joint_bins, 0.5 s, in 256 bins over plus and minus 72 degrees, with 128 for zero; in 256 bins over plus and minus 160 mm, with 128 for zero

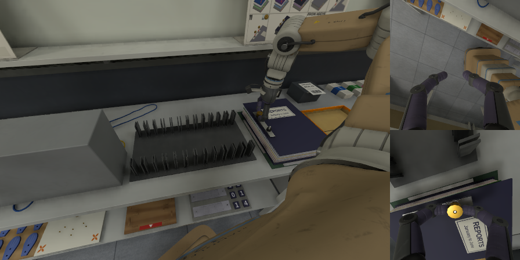R joints -24 114 13 97 -72 19 153, 313 -554 70, 0 0 -100, 71 -71 0, 21, tips 0 -19 129, 0 18 130. L joints 164 48 -144 111 -84 40 -136, 318 409 223, 0 0 -100, 0 -100 0, 30, tips 0 24 146, 0 -23 147. Torso joints 416. Base. Head -37 46. Camera 93 -49 480, 56 -41 -72, -60 -80 0

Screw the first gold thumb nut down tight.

133 134 115 131 139 132 35 62 128 123 129 128 135 129 128 128 128 128 128 128 128 61 128 128 128 128 128 128 128 128 128 128 128 128
